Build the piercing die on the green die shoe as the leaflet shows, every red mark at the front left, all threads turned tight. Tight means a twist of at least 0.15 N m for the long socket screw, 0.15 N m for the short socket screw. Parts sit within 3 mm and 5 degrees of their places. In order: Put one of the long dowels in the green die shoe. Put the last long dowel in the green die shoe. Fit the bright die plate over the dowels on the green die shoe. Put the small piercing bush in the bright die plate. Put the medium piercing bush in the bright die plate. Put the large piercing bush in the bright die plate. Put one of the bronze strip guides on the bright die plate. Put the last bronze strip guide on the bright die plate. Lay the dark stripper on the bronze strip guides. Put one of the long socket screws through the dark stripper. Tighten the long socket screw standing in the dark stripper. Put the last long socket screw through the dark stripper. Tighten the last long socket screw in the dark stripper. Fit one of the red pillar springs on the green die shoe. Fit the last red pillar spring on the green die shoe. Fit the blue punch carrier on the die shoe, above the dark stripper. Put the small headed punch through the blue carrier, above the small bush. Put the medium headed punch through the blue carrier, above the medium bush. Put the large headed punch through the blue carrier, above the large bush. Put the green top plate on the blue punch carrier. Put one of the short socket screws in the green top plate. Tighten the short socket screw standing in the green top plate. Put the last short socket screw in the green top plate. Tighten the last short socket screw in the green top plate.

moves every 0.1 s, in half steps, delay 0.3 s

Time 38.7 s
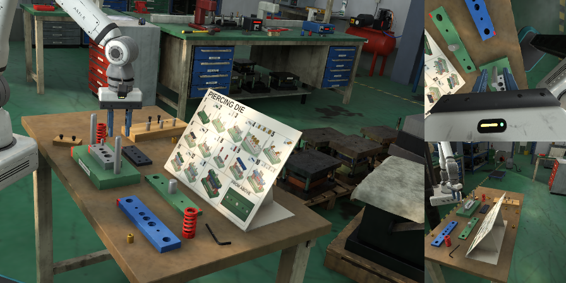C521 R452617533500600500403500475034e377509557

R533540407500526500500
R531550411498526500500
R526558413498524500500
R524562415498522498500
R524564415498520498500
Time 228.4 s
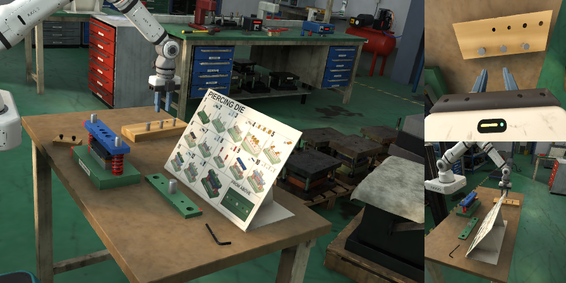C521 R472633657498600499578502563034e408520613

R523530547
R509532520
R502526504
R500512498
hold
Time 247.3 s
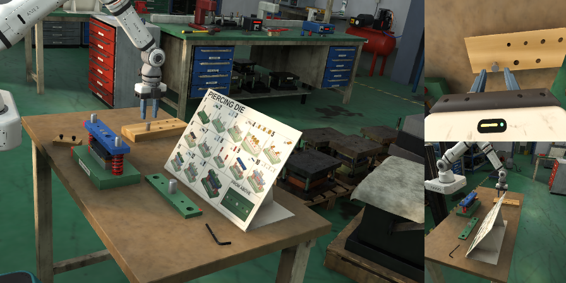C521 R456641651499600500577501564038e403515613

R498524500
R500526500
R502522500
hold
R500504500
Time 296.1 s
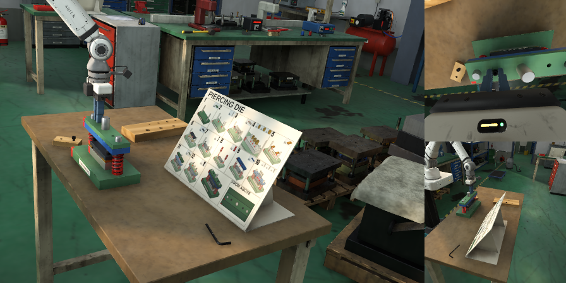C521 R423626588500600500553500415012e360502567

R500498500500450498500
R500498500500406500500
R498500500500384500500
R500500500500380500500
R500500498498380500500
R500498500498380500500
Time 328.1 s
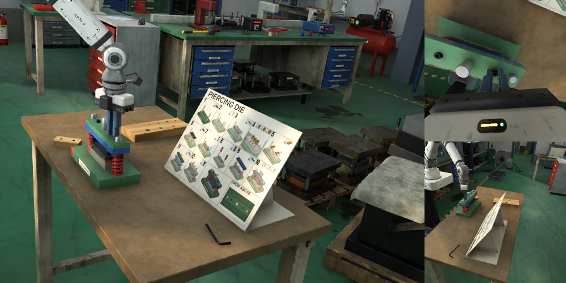C521 R440626563500600499562500422012e369507555

hold
hold
R500498500500500500510
R500498500500490500509
R500498500500450500500
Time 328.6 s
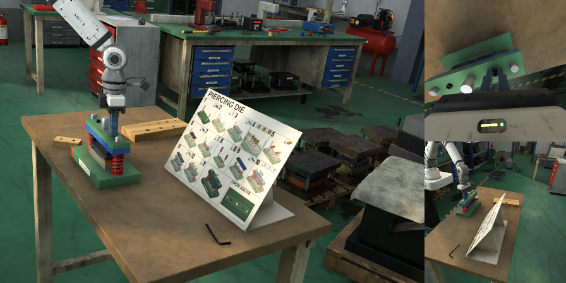C521 R440626563500600499535499406012e369507555

R500500500498406500500
R500500500498384500500
R498500500500380500500
R498500498500380502500
R500498498498380502500
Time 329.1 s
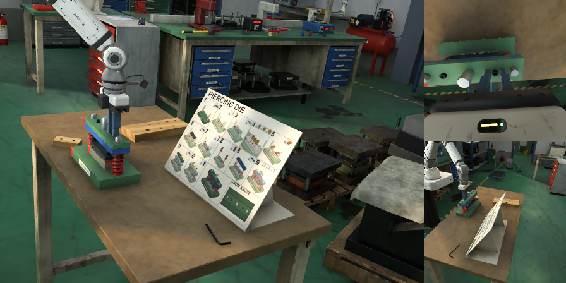C521 R440626563501600499581499441021e369507556

R500500500498380500500
R500500502500380500500
R500500500500380502500
R500500498498380502500
R500500500498380500500
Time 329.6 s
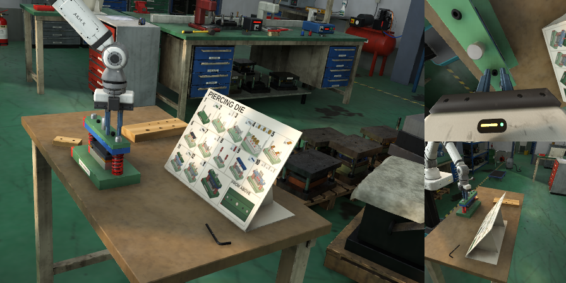C521 R440626563501600499593500537021e369507555

R500498500500380500500
R500498500498380502500
R500500500498380502500
R498500500498380500500
R498500500500380500500
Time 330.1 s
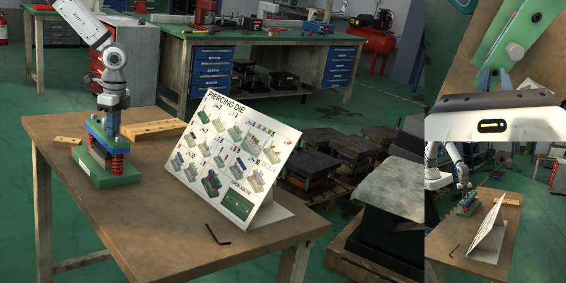C521 R440626563501600500507500600021e369507555

R500498500500380502500
R502500500498380502500
R500500500498380500500
R498500500498380500500
R498498500498380500500
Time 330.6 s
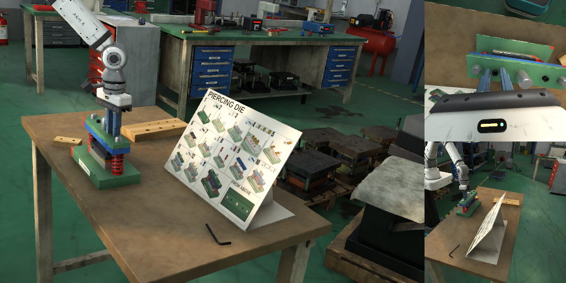C521 R440626563500600500413500550021e369507555

R500500500500380500500
R500500500500380502500
R500500498498380502500
R500498500498380500500
R500498500500388500479
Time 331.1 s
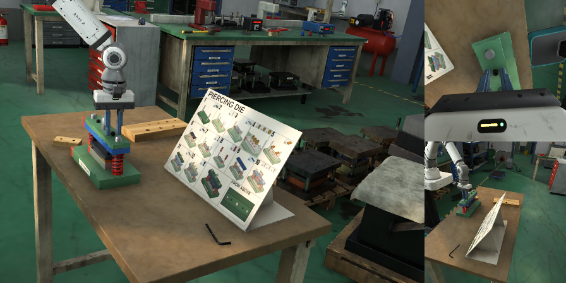C521 R440626563500600499424500434021e369507555

R500500500500430500500
R500500500500474500500
R500500500
R500500500500510500500
R500500500500552500500
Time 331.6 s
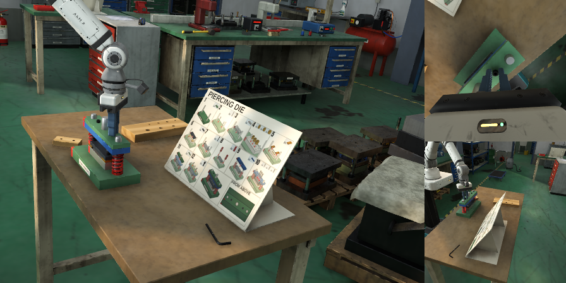C521 R440626563501600499491499400012e369507555

R500500500502596500500
R500500500502616498500
R500500500500618498500
R500500502502620498500
R500500502502620498500
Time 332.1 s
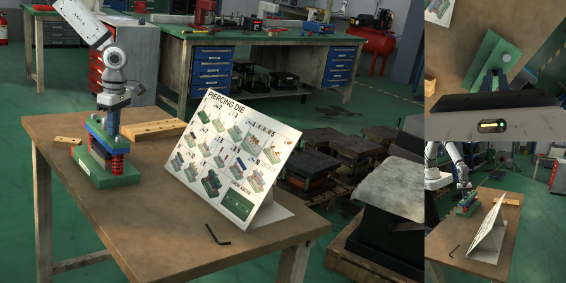C521 R440626563500600499446500416011e369507555

R500500502502620498500
R500500502502620500500
R502500502502620498500
R502500502502620498500
R502500502502620498500
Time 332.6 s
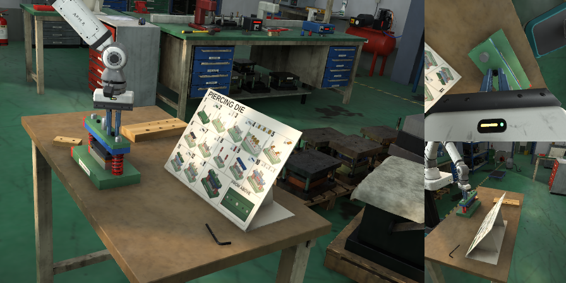C521 R440626563500600499403500523011e369507555

R502500502502620498500
R502500500502620498500
R502500500502620498500
R502500500502620498500
R502500500502620498500
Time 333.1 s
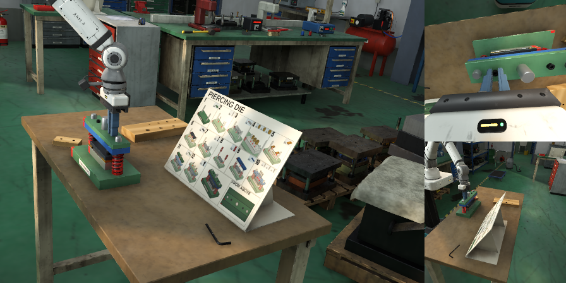C521 R440626563500600499467501595011e369507555

R502500500502620498500
R502498500502620498500
R502498500502620498500
R502498498500620498500
R502498498500620498500
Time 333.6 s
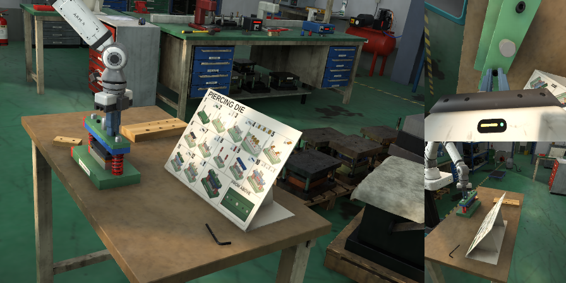C521 R440626563500600499571501571011e369507555

R502498498500620498500
R502498498500620498500
R500498498500620496500
R500498498500620496500
R500498498500612498500
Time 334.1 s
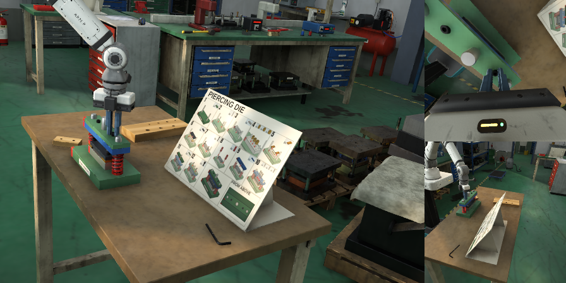C521 R440626563499600499594500467011e369507555

R500498500500570500500
R500498500500526500500
hold
hold
R500498500500498500510
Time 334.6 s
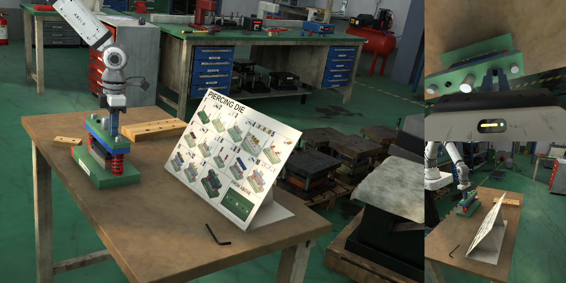C521 R440626563500600499535499406011e369507555

R500498500500490500500
R500498500500450500500
R498500500500406500500
R498500500500384500500
R500500500498380500500
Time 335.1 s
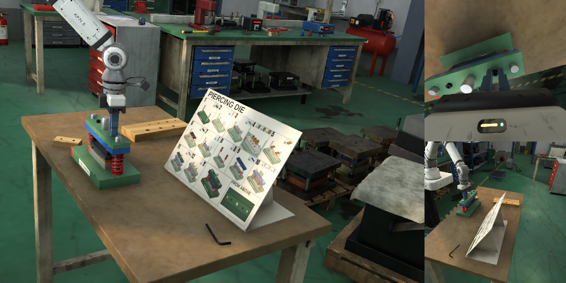C521 R440626563500600499542499409021e369507555

R500500500498380500500
R500500500498380502500
R500498498500380502500
R500500500500380502500
R500500500498380500500
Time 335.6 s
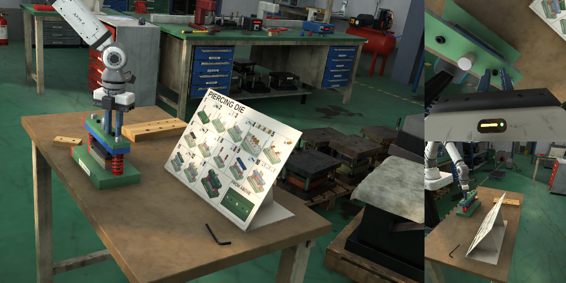C521 R440626563501600499600499493021e369507555

R500500500498380500500
R498498500498380502500
R500500500500380502500
R500500500500380502500
R500500498498380500500
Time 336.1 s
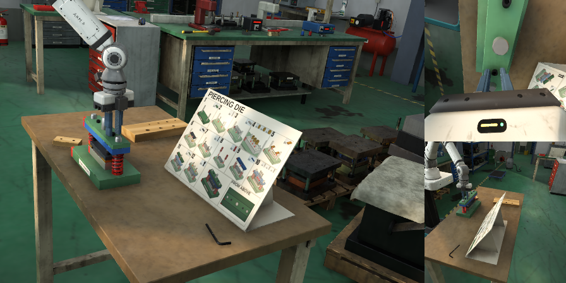C521 R440626563501600499549500587021e369507555

R500498500498380500500
R498498500498380500500
R500500500498380502500
R500500500498380502500
R500500500500380502500
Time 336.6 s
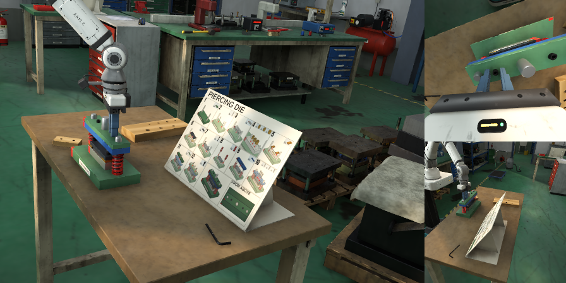C521 R440626563501600499443501582021e369507555

R498500500500380500500
R500500500500380500500
R500498500498380500500
R500500500498380500500
R500500500498380500500
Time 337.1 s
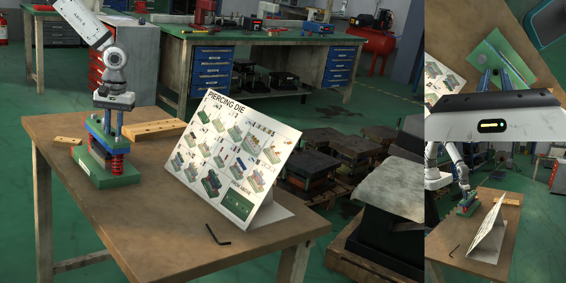C521 R440626563501600500404500473021e369507555

R500500500498380502500
R500498500500388502479
R500500500500430500500
hold
hold
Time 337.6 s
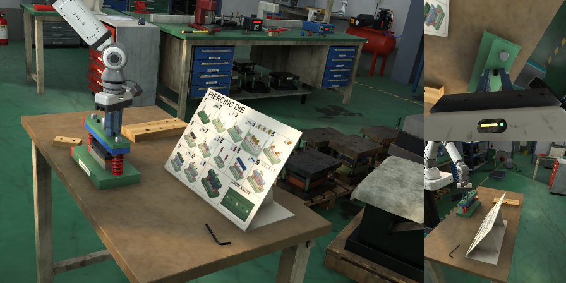C521 R440626563500600499471499404021e369507555

R498500500500508500500
R498500500500550500500
R498500500502596500500
R498500500502616500500
R500500502502620500500
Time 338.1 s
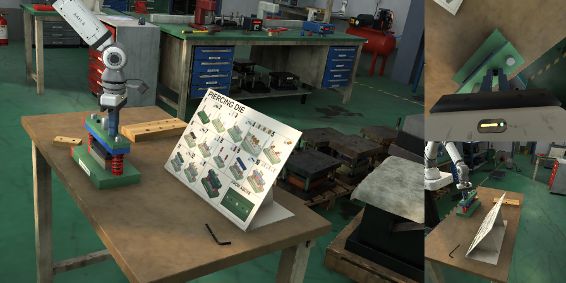C521 R440626563501600499484499401012e369507555

R500500502502620498500
R500498502502620498500
R500498502502620498500
R500498502502620498500
R502498502502620498500
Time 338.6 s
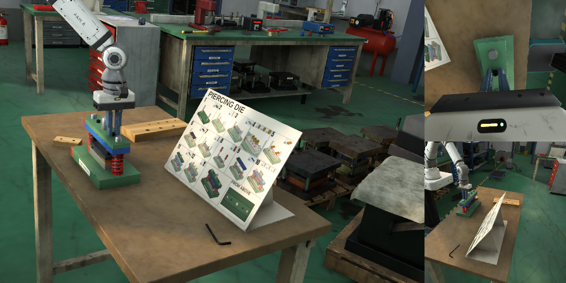C521 R440626563501600499402500478012e369507555

R502498502502620498500
R502498502502620498500
R502498502502620498500
R502498502502620498500
R504498500502620498500
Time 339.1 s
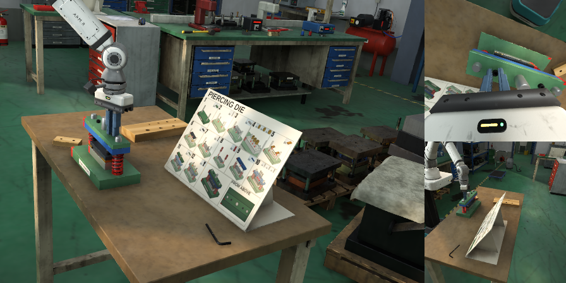C521 R440626563500600499430501571012e369507555

R504498500502620498500
R504498500502620498500
R504498500500620498500
R504498500500620498500
R502498498502620496500
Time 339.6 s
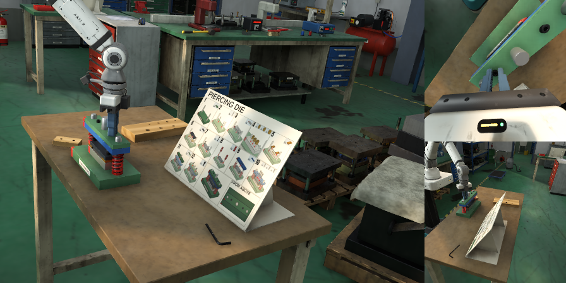C521 R440626563500600499544501590012e369507555

R502498498502620496500
R502498498500620498500
R502498498500620498500
R502498498500620498500
R500498498502620498500
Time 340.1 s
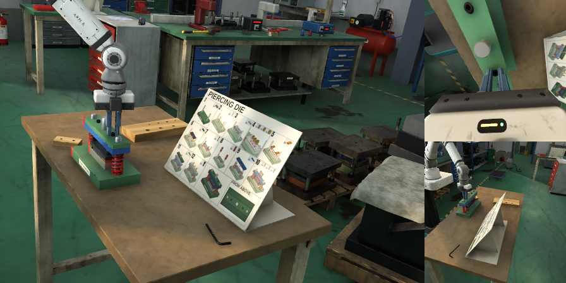C521 R440626564500600499599500511012e369507555

R500498498502620498500
R500498498500612498500
R500498498500570500500
R500498500500526500500
hold
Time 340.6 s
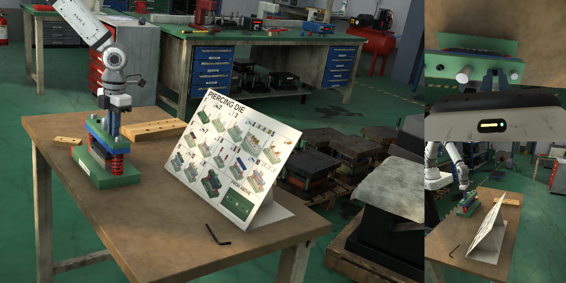C521 R440626563501600499545499411012e369507555

hold
R500498500500500500510
R500498500500492500509
R500498500500450500500
R498498500498404500500
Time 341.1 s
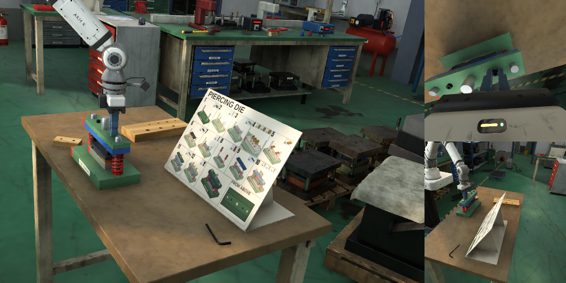C521 R440626563500600499535499406012e369507555

R498500500498384500500
R500500500498380502500
R500500498500380502500
R500500500500380502500
R498500500500380500500
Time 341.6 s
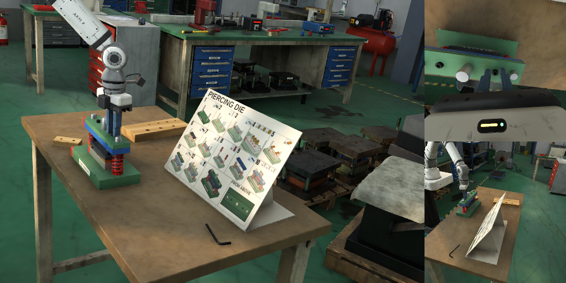C521 R440626563501600499587499450021e369507555

R500500500498380500500
R500498500498380500500
R500498500498380502500
R500500500498380502500
R500500500500380502500
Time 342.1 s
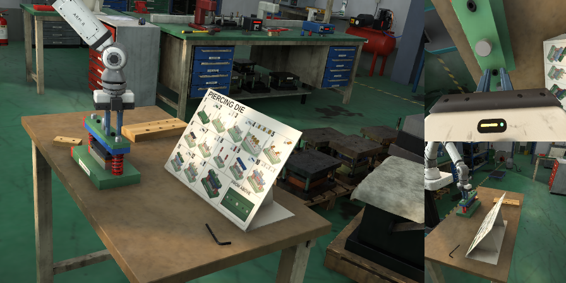C521 R440626563501600499575500566021e369507555

R500500500500380502500
R498500498498380500500
R498500500498380500500
R500498500500380500500
R502498500500380502500
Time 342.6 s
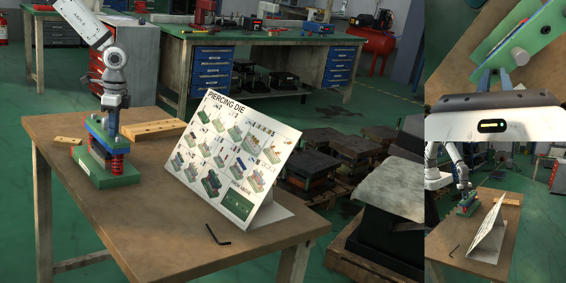C521 R440626563500600499485501599021e369507555

R500500500498380502500
R498500500498380500500
R498500500498380500500
R500498498498380500500
R500500500500380500500
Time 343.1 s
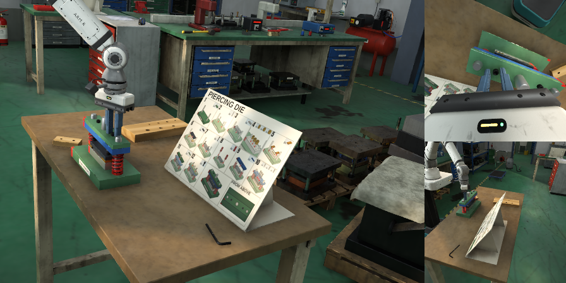C521 R440626563500600499404500529021e369507555

R500500500500380502500
R500500500498380502500
R500500500498380500500
R500500500500388500479
R500498500500430500500
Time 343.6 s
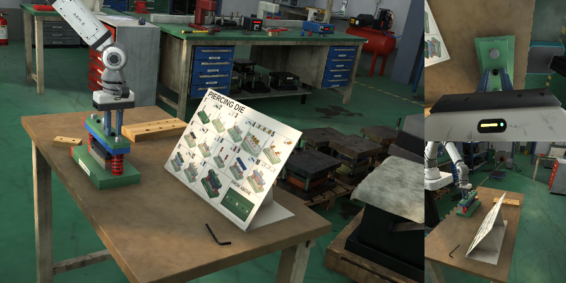C521 R440626563500600499432500426021e369507555

hold
R500500500500496500500
R500500500500508500500
R500500500500550500500
R500500500502596500500
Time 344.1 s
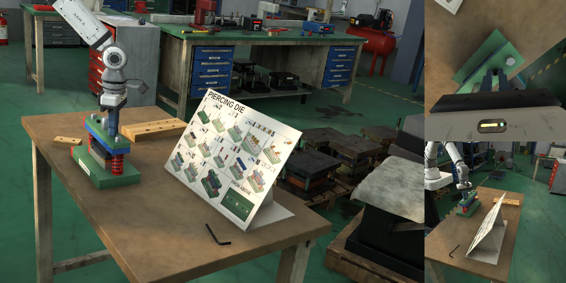C521 R440626563501600499491499400011e369507555

R500500500502616498500
R500500500502620498500
R500500502502620500500
R500500502502620500500
R500500502502620498500
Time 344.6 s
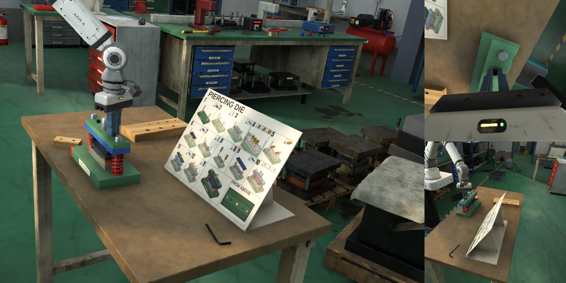C521 R440626563501600499422500438010e369507555

R500500502502620498500
R502500502502620498500
R502500502502620498500
R502500502502620498500
R502500502502620498500
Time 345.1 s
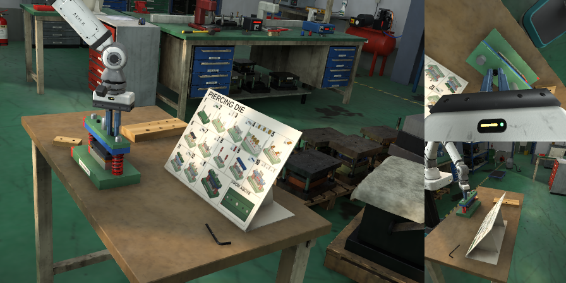C521 R440626563500600499406501533010e369507555

R502500502502620498500
R502500500502620498500
R502500500502620498500
R504500500502620498500
R502498500502620498500
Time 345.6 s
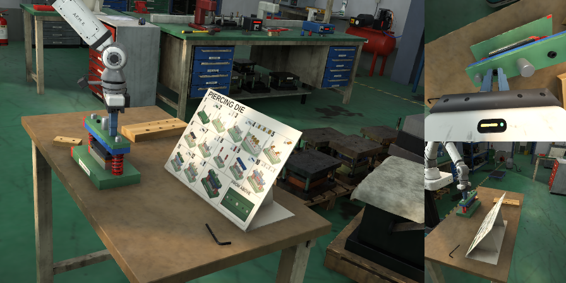C521 R440626563500600499489501599010e369507555

R502498500502620498500
R502498498502620498500
R502498498500620498500
R502498498500620498500
R502498498500620498500
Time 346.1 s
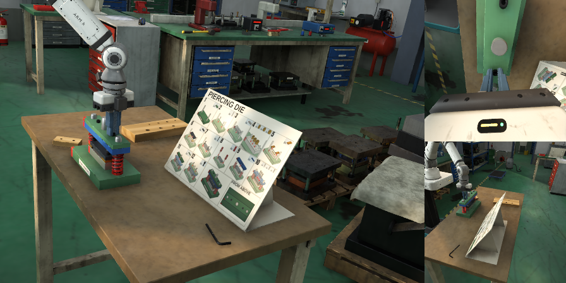C521 R440626563500600499585500553010e369507555

R502498498500620498500
R500498498500620498500
R500498498500620496500
R500498498500612498500
R500498498500570498500
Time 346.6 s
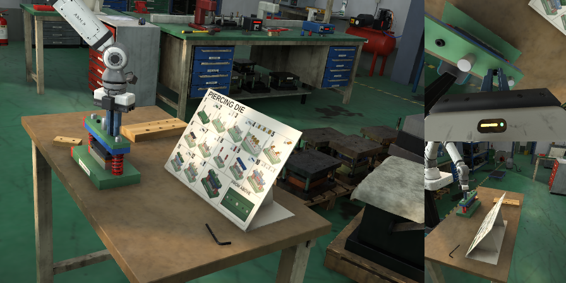C521 R440626563500600499585500447010e369507555

R500498500500526498500
hold
R500498500500500500500
hold
hold
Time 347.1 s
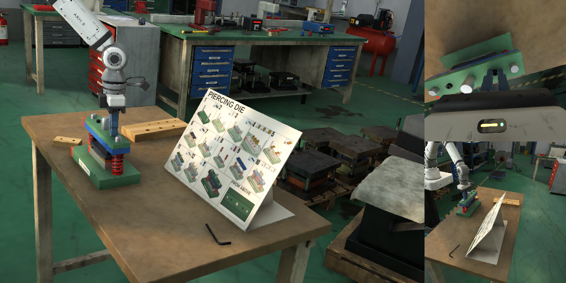C521 R440626563501600499535499406010e369507555

R500498500500498500511
R500498500500492500500
R500498500500452500500
R498498500500410500500
R498500500498390502500
R500500500498386502500
R500500500500386500500
